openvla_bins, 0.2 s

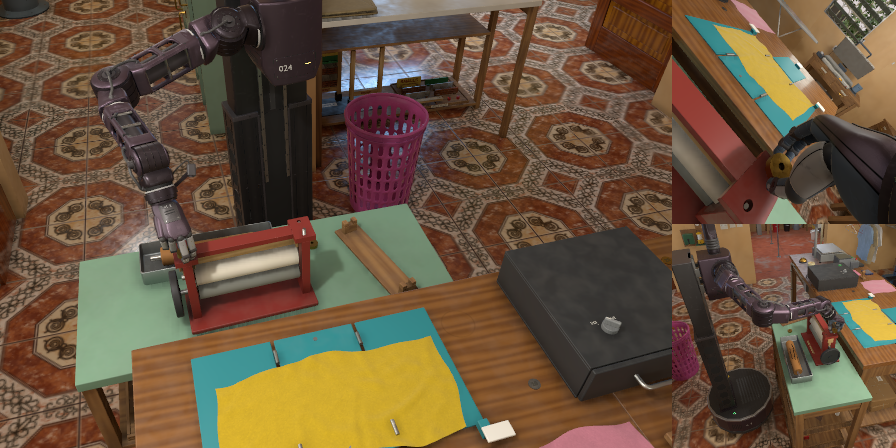R -316 57 1225, -3 74 67, 49 59 -64, 24, tips 11 20 104, 21 56 105, 5 57 105, -8 36 47, -19 36 43. Base. Camera 1080, 2 -75 -66

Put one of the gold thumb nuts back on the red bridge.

129 128 128 128 131 130 81 127 117 130 129 135 129 128 134 130 128 128 128 128 128 128 128 128 128
